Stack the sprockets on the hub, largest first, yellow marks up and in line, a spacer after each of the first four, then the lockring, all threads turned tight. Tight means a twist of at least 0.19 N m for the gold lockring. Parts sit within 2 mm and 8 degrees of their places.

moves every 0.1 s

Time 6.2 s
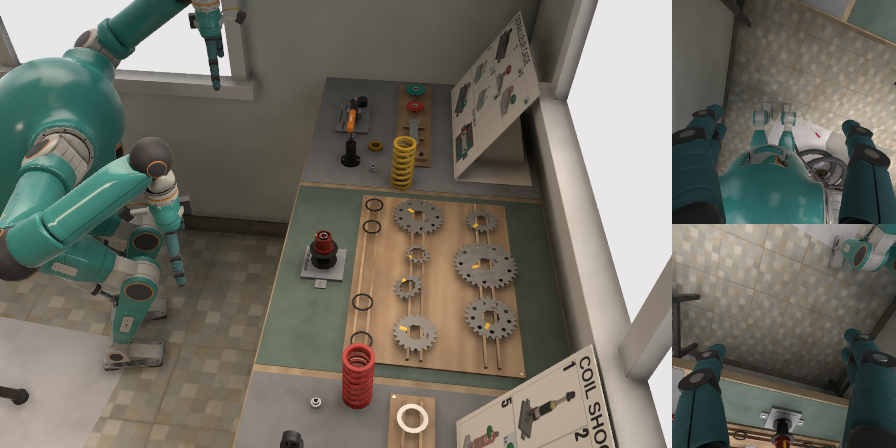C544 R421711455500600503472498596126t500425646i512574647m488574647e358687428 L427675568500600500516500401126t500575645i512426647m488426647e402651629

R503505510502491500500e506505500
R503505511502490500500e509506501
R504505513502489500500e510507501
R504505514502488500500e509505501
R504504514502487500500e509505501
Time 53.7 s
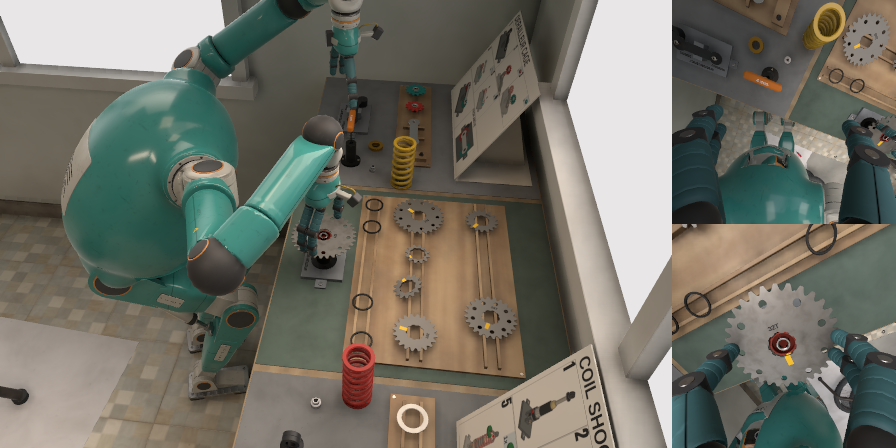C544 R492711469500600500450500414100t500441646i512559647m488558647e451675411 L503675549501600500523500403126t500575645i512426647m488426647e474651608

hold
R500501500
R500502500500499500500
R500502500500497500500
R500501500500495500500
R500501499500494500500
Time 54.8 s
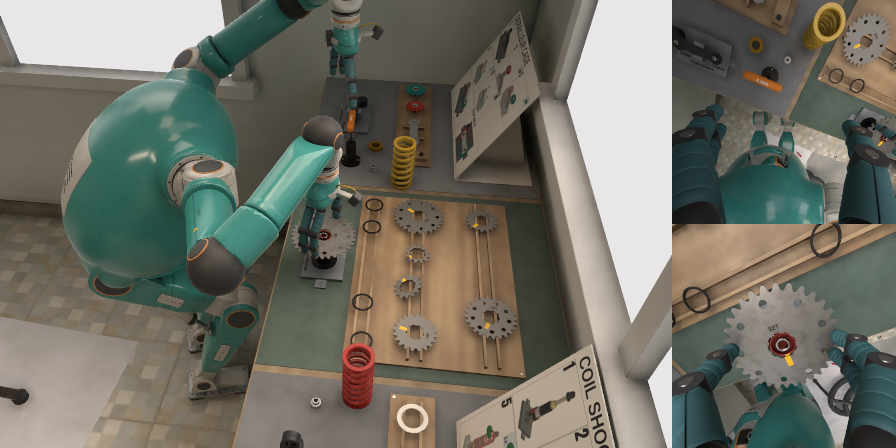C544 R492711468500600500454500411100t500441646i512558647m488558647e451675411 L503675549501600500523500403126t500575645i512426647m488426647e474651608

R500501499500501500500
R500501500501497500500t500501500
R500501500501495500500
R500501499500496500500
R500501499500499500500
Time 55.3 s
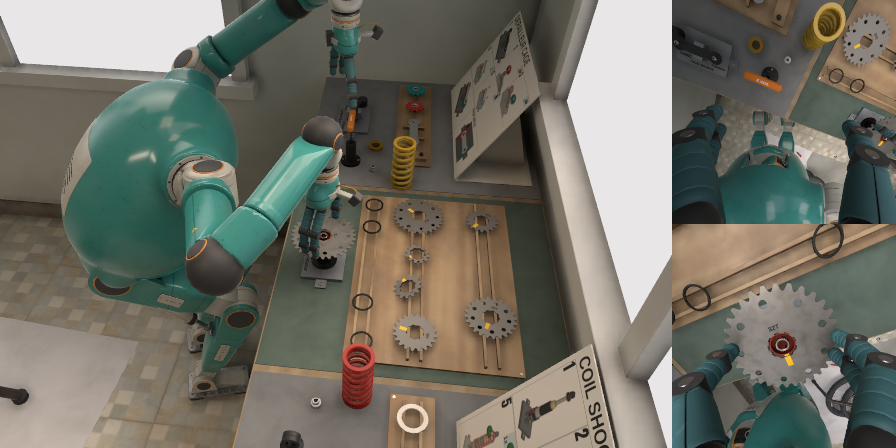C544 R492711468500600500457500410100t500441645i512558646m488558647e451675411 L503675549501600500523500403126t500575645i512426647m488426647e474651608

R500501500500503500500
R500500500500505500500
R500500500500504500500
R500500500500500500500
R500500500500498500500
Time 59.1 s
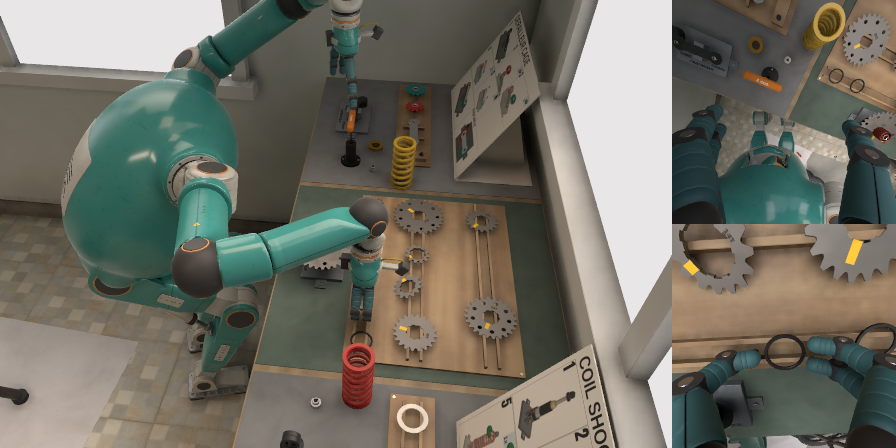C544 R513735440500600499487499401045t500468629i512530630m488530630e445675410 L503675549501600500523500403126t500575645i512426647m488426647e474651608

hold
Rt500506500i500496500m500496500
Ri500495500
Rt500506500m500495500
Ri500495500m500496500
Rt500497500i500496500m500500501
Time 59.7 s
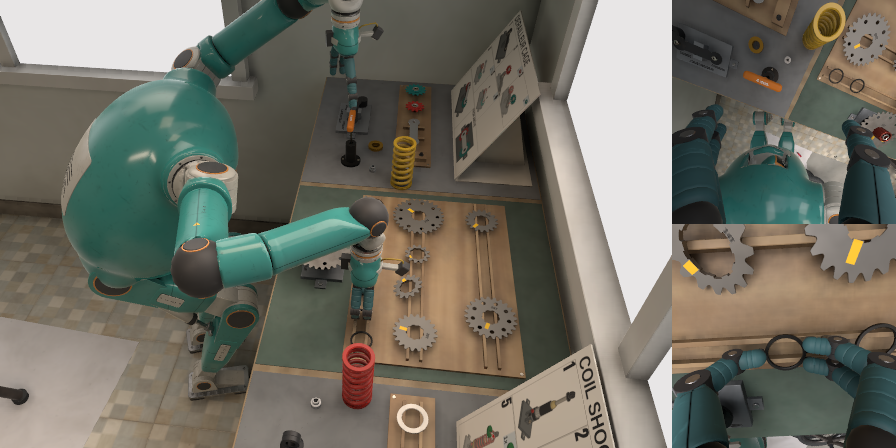C544 R513735440500600499487499401035t500474629i512526630m488526631e445675410 L503675549501600500523500403126t500575645i512426647m488426647e474651608

Rt500498500i500499500
Rt500501499m500498499
Rt500504499i500498499m500496499
R500499500t500504499i500497499
R500494500e501504499
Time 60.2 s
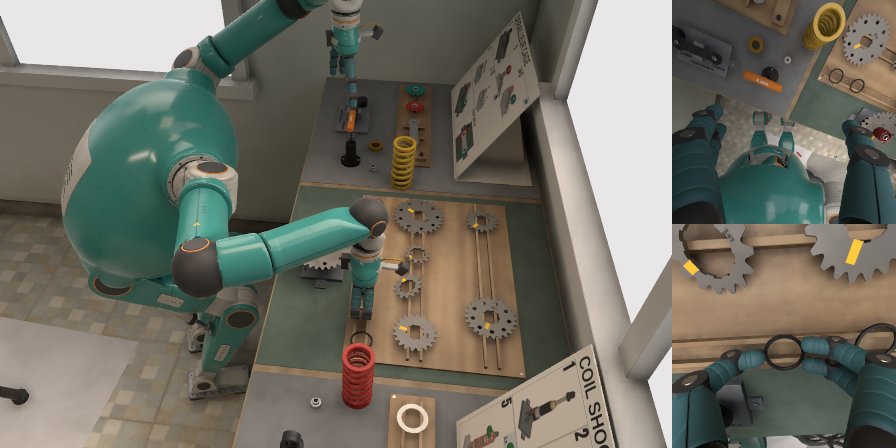C544 R512735440500600499487499401035t500473629i512524630m488525631e445675410 L503675549501600500523500403126t500575645i512426647m488426647e474651608

R499486501t500504499m500496499
R495475507
R489466515i500497499
R484465524
R479468530t500505498i500496499m500495498
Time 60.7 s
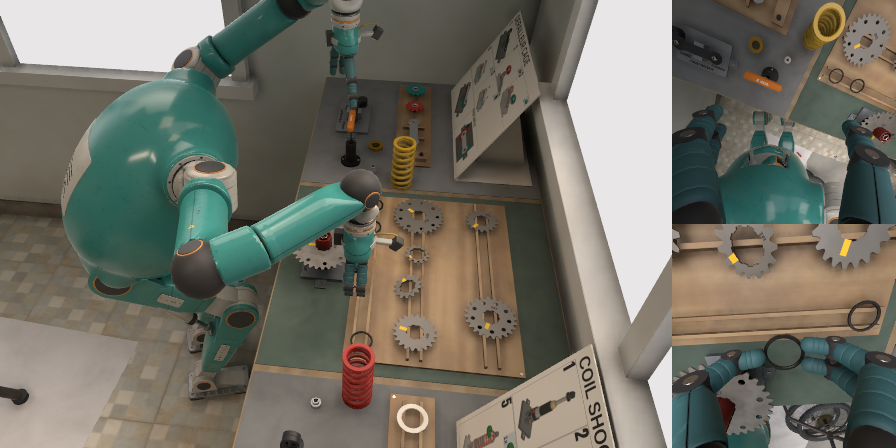C544 R509723445500600499487499401035t500473629i512524630m488525631e445676410 L503675549501600500523500403126t500575645i512426647m488426647e474651608

R476475535t500506498
R474483538499500500500
R475493535
R479499530
R486501521
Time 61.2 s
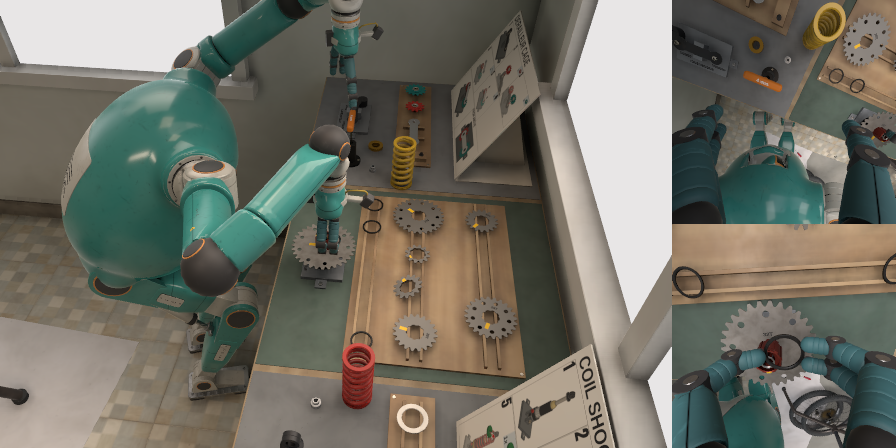C544 R495714465501600497487497401035t500473630i512524631m488525631e449675411 L503675549501600500523500403126t500575645i512426647m488426647e474651608

R492501513
R496501507
R498501503
R499500501
R499500501
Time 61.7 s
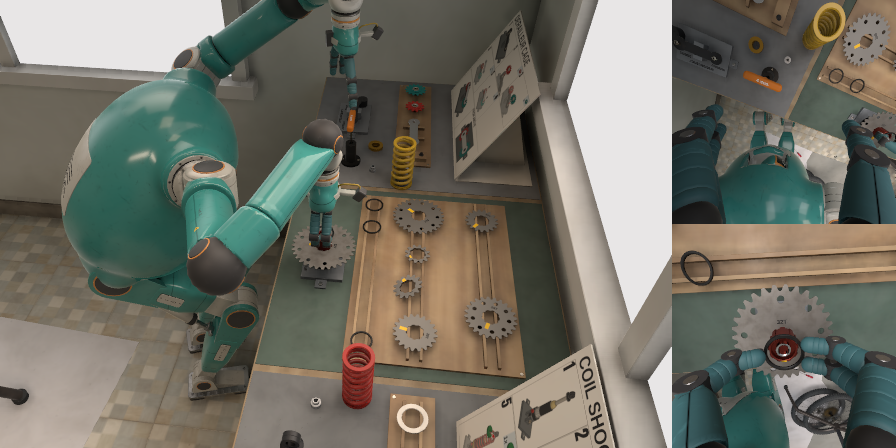C544 R493714469500600498487498401035t500473630i512524631m488525631e451675411 L503675549501600500523500403126t500575645i512426647m488426647e474651608

hold
hold
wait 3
R501501500501500501500
R501502500502500501500
R500503500502500500500e497503498
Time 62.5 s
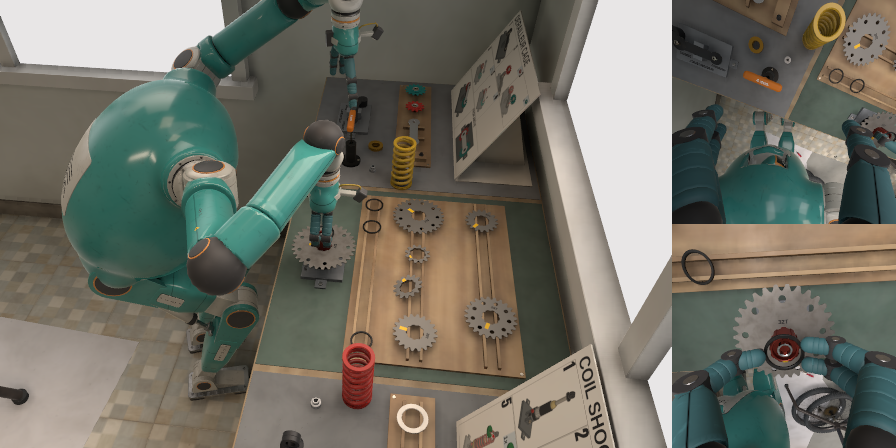C544 R493714469499600499487499401035t500473630i512524631m488525631e451675411 L503675549501600500523500403126t500575645i512426647m488426647e474651608

R500503499502500500500
R501503500
R500504500
R499503501
hold
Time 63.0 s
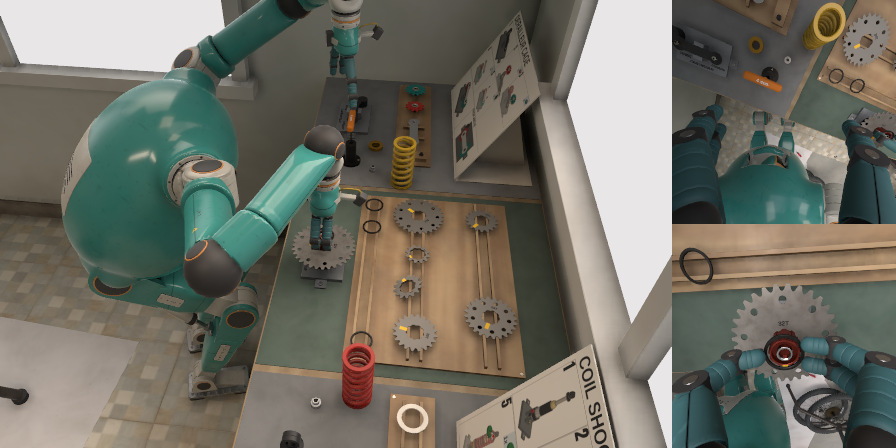C544 R493716469499600501487501401035t500473630i512524631m488525631e450676411 L503675549501600500523500403126t500575645i512426647m488426647e474651608

R499500500
R499501499
R500501499
R501501499
R501502500
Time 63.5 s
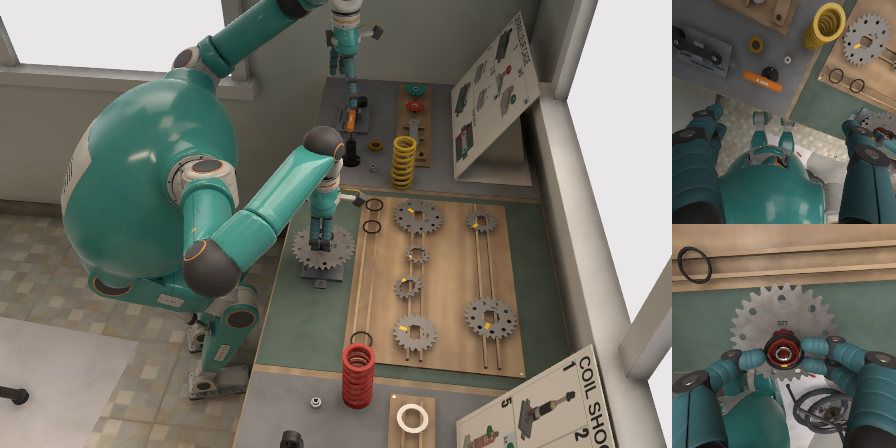C544 R493717469499600501487501401035t500473630i512524631m488525631e449676410 L503675549501600500523500403126t500575645i512426647m488426647e474651608

R500504501
R500507501
R500509500
R500511500
R499511500
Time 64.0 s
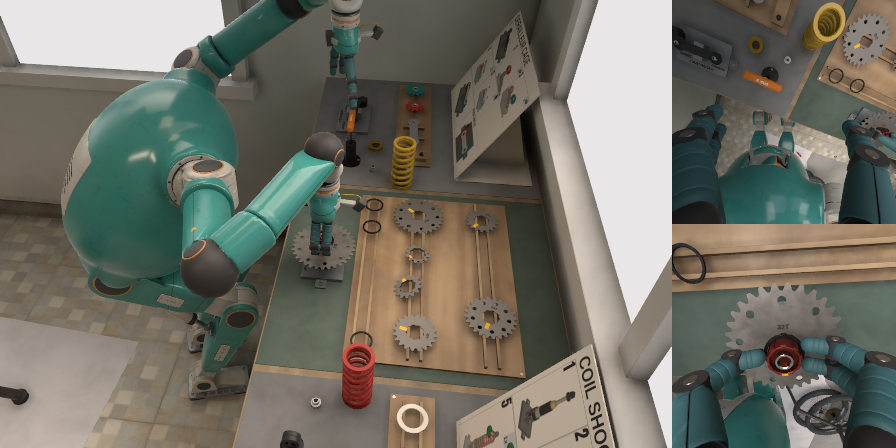C544 R493721469499600501487501401035t500473630i512524631m488525631e449676410 L503675549501600500523500403126t500575645i512426647m488426647e474651608

R499508500
R500505500
hold
R500501500
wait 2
Rt500503498i500498499m500497499
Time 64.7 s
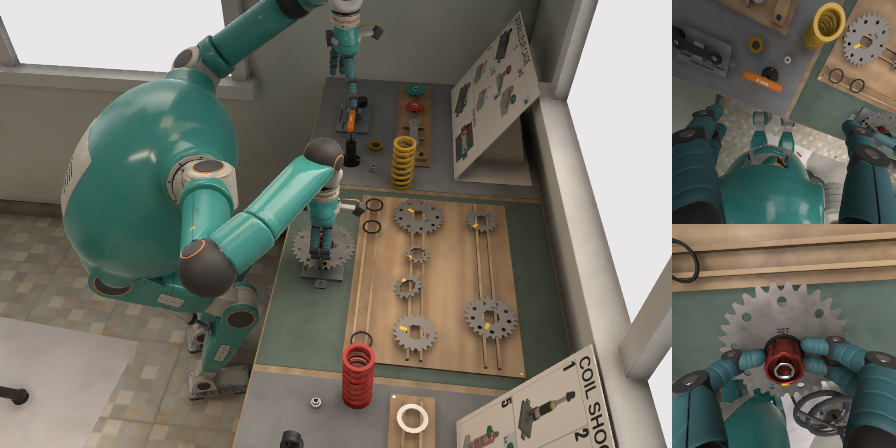C544 R493723469500600501487501401035t500473630i512524631m488525631e448675410 L503675549501600500523500403126t500575645i512426647m488426647e474651608

Rt500500499i500499500m500499500
Rt500498500i500502500m500502500
R500501500t500497500i500503500m500503500
Rt500496500i500505500m500505500
Rt500496500i500505500m500505500
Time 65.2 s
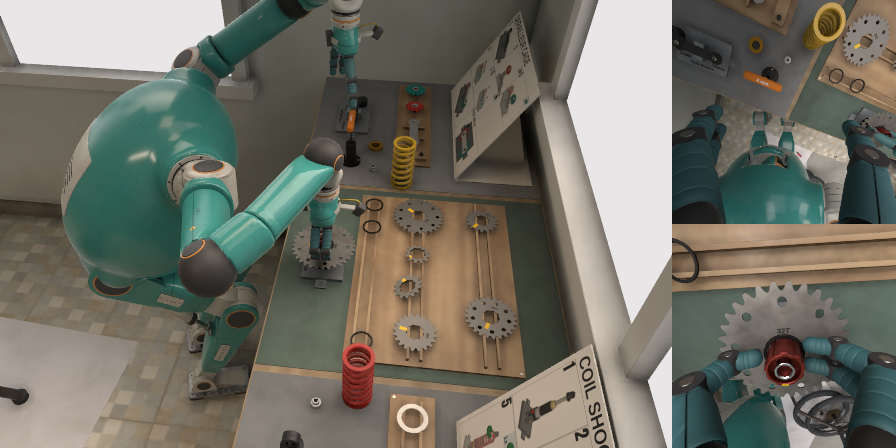C544 R493723469500600501487501401039t500470629i512526630m488527630e448675410 L503675549501600500523500403126t500575645i512426647m488426647e474651608

Ri500505500m500505500
Ri500504501
Ri500503501m500503501
Ri500503501
R500497500m500502501
R500491500
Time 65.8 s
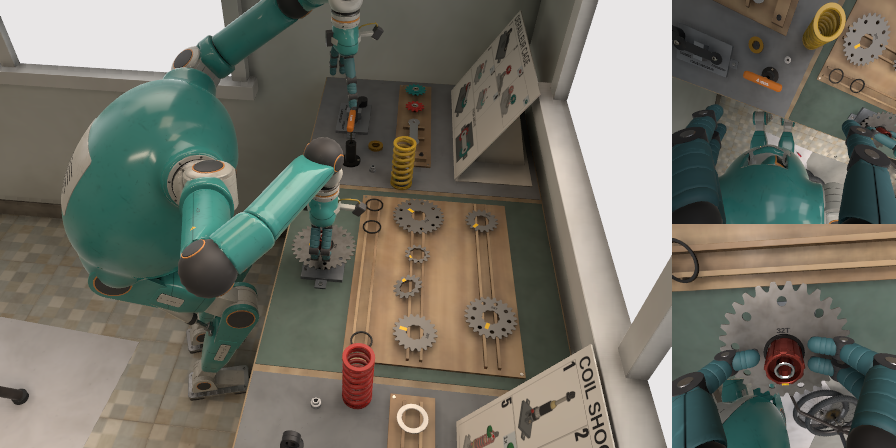C544 R493723469499600501487501401047t500467629i512531631m488532631e448675410 L503675549501600500523500403126t500575645i512426647m488426647e474651608

R501483500i500500501m500499500
R501477500i500499500
R509480504t500501500
R524489512
R538497518499500500500
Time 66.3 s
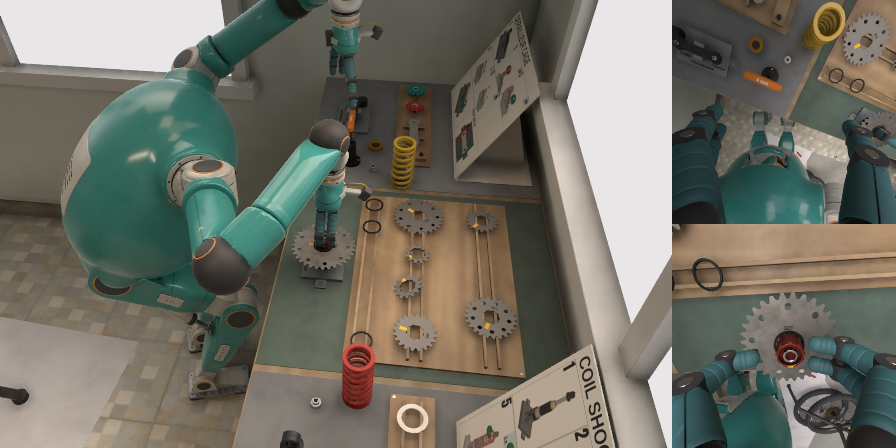C544 R495714470500600501487501401047t500468629i512531631m488532631e456675412 L503675549501600500523500403126t500575645i512426647m488426647e473651608

R544501521
R546505523
R545509523499500499500
R545513522e540507525
R544516521499500499500
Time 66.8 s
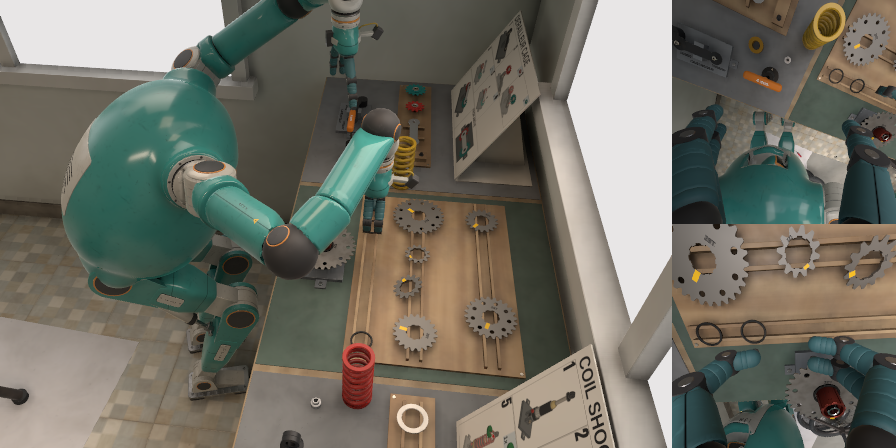C544 R521717483499600500487500401046t500468629i512531631m488531631e482679424 L503675549501600500523500403126t500575645i512426647m488426647e474651608

R543518521499500499500
R542521521499500499500
R539521519
R534519516499500498500
R525516512
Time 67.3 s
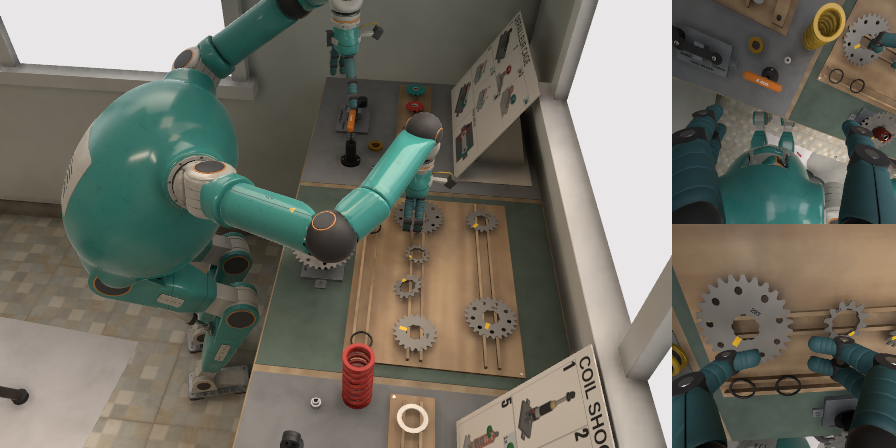C544 R543727493499600498487498401046t500468629i512531631m488531631e497685439 L503675549501600500523500403126t500575645i512426647m488426647e473651608

R514512507
R505508502
R501505500
R500503499500500500500
R500502499
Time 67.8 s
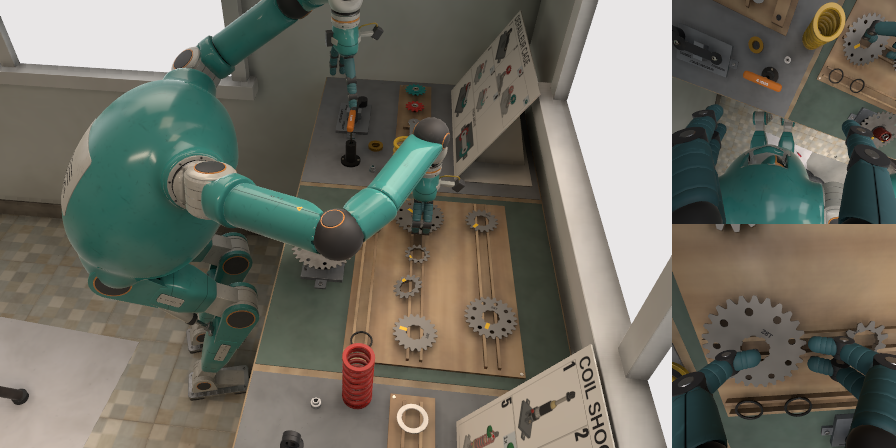C544 R547731495500600498487498401046t500468629i512531631m488531631e499687441 L503675549501600500523500403126t500575645i512426647m488426647e473651608

hold
hold
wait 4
R499504499
R498507498
R499508498
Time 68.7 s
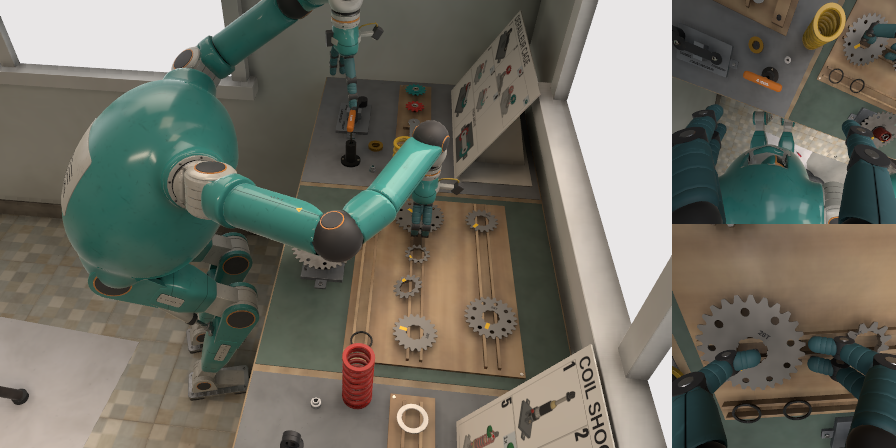C544 R546733495500600498487498401046t500468629i512531631m488531631e499688440 L503675549501600500523500403126t500575645i512426647m488426647e474651608

R500506499501500500500
R500504500
R499502500
R499502500
R500501500
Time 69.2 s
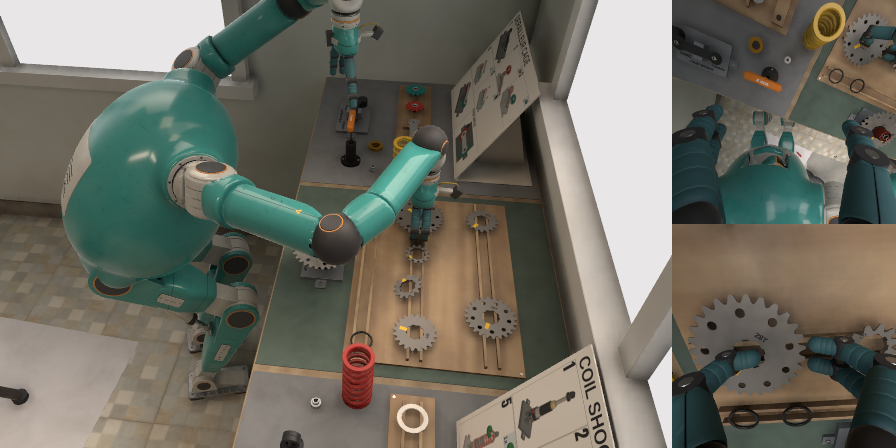C544 R546735494500600498487498401046t500468629i512531631m488531631e499688439 L503675549501600500523500403126t500575645i512426647m488426647e474651608

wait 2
Rt500507500i500495500m500495500
hold
Ri500495500m500495500
Rt500498500i500495500m500495500
Ri500495500m500495500
